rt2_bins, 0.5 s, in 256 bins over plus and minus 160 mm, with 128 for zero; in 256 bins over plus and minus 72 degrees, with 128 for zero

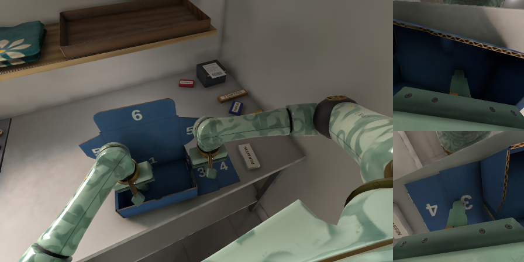R 395 -216 15, -1 0 -100, 20 98 0, 0. L 435 -2 16, 3 -16 -99, 19 97 -15, 0. Base. Camera 132 -36 622, 55 -29 -78, -47 -88 0

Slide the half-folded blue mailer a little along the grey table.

0 144 140 134 128 128 133 232 134 141 134 127 128 133 254 128 128 128
